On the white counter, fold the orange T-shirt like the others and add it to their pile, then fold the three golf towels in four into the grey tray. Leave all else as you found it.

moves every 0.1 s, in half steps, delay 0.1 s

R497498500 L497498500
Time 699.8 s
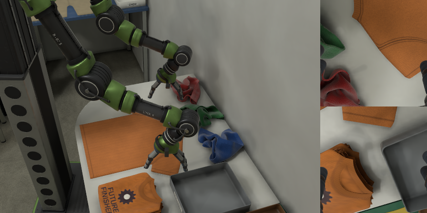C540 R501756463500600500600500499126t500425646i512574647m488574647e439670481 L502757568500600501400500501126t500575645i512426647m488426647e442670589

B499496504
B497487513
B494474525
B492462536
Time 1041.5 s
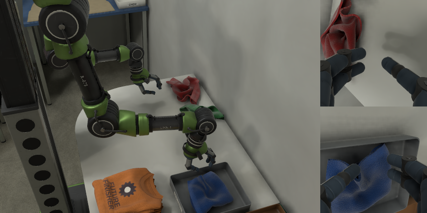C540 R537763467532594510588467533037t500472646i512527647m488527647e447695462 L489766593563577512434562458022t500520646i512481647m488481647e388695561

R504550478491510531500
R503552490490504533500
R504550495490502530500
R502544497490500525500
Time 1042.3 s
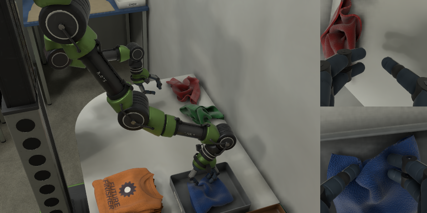C540 R538778462504600501595496529038t500472646i512527647m488527647e472687462 L489766593563577512433562458022t500520646i512481647m488481647e388695561

Rt500500499
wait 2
Rt500499500
Rt500494501i500506500m500506500
R497502500t500493501m500507500
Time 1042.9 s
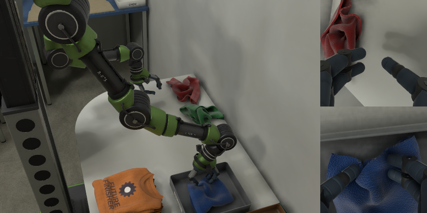C540 R538778462503600501596496529038t500472645i512527647m488527647e474686463 L489766593563577512434562458022t500520646i512481647m488481647e388695561

Rt500493501i500507500m500507500
Rt500494500m500506500
Rt500488500i500511500m500512500
Rt500487499i500512499m500513500
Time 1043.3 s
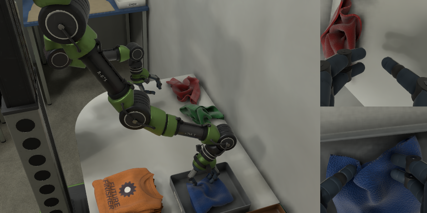C540 R537778462503600501596497529047t500467646i512532647m488531646e474686463 L489766593563577512434562458022t500520646i512481647m488481647e388695561

Rt500489499i500511499m500513500
Ri500508499m500510500
R500500500t500490499i500512499m500514499
R500500500t500491500i500511500m500513500
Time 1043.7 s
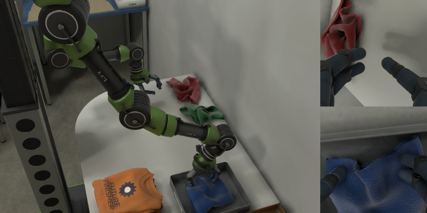C540 R537779462503600501596497529070t500455645i512542646m488542646e474686463 L489766593563577512434562458022t500520646i512481647m488481647e388695561

Rt500497501i500509500
Rt500503501i500501500m500503500
Rt500514501i500489501m500490501
Rt500525498i500478500m500479500
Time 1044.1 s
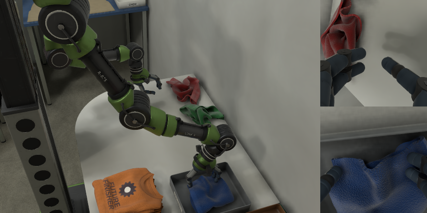C540 R537779462504600501595496529086t500449645i512552646m488552646e474686463 L489766593563577512434562458022t500520646i512481647m488481647e388695561

Rt500534493i500471497m500470497
Ri500476496m500474496
Rt500512497i500488498m500486498
Rt500489503i500507502m500506501
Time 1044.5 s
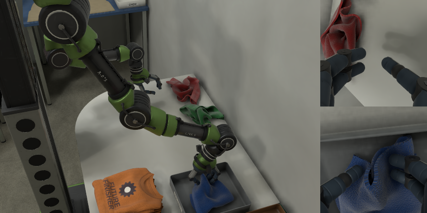C540 R538779462504600501595496530028t500481640i512525644m488527645e474686463 L489766593563577512434562458022t500520646i512481647m488481647e388695561

Rt500470506i500524504m500522503
Rt500467505i500527503m500526503
R500500500i500523501m500524501
Ri500516499m500519499
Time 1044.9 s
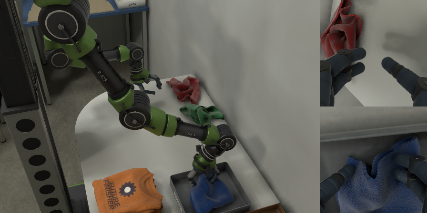C540 R537779462504600501595496530064t500459646i512541647m488539647e474686463 L489766593563576512434562458022t500520646i512481647m488481647e388695561

Ri500511498m500515498
Rm500511498
Rt500501500i500503500m500503500
Rt500508500i500492501m500491501
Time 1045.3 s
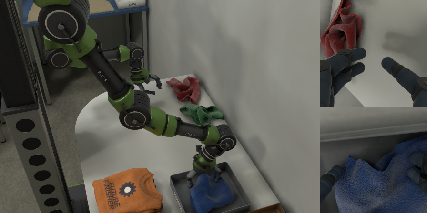C540 R537779462504600501595496529090t500449646i512556646m488555646e474686463 L489766593563577512433562458022t500520646i512481647m488481647e388695561

Rt500516499i500484501m500483501
Rt500521498i500480500m500479500
Rt500515498i500484500m500483500
Rt500509498i500488499m500486499
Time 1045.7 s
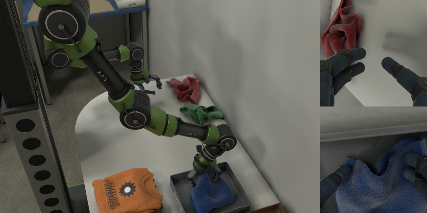C540 R538779462504600501595496530064t500463645i512544647m488544646e474686463 L489766593563577512434562458022t500520646i512481647m488481647e388695561

Rt500505499i500491499m500488499
Rt500502500
Rt500501501i500497500m500494500
Rm500495500
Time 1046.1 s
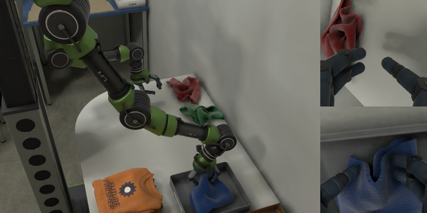C540 R538779462504600501595496530044t500472644i512532646m488533646e474686463 L489766593563577512434562458022t500520646i512481647m488481647e388695561

Rt500499501m500497500
Rm500497500
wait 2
Rt500499500
Ri500500501
Rt500498500i500501500m500498500
R497502500t500498500i500501500m500499500
Rt500492500i500506500m500505500
R498502499
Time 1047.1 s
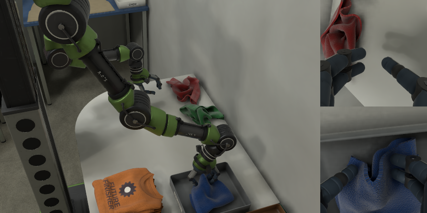C540 R538779462504600501595496530045t500469645i512531646m488532646e474686463 L489766593563577512434562458022t500520646i512481647m488481647e388695561

Ri500505500m500506500
Rt500497501i500504501m500506501
Rm500506501
Ri500504500m500507501
Rt500497500i500506500m500510501
Ri500506500m500510501
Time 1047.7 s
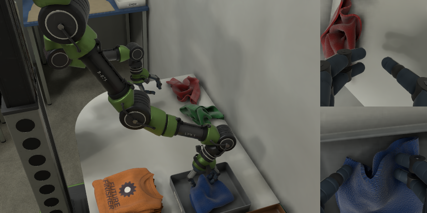C540 R537779462504600501595496530057t500462646i512537647m488535646e474686463 L489766593563576512434562458022t500520646i512481647m488481647e388695561

Ri500505500m500510501
Rt500498500i500504500m500510500
R501500498t500496500i500506500m500512500
Rt500497500m500512500
